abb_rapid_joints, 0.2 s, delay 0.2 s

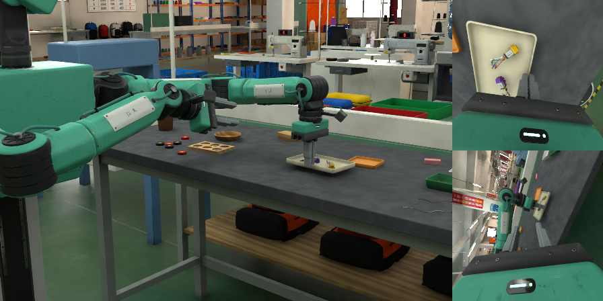R joints 85 0 -80 99 50 -32 98, 470 335 201, 17 95 -27, 44 -31 -84, 36. L joints 67 80 -60 90 -93 97 6, 523 601 30, 0 -2 -100, -6 -100 2, 2. Torso joints 481. Camera 1403 -721 458, -65 72 -24, 74 67 -1
T_ROB_R: MoveAbsJ [85.5,-0.4,-80.2,99.4,50.1,-32.0,98.2], vmax, fine, tool0;
T_ROB_R: g_MoveTo 36.3;
T_ROB_L: MoveAbsJ [66.7,79.9,-59.7,90.5,-93.2,97.2,5.7], vmax, fine, tool0;
T_ROB_L: g_MoveTo 2.2;
Set_torso [480.8];

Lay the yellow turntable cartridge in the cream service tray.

T_ROB_L: MoveAbsJ [69.3,71.9,-59.3,81.9,-97.5,99.7,4.0], vmax, fine, tool0;
T_ROB_L: g_MoveTo 0.2;
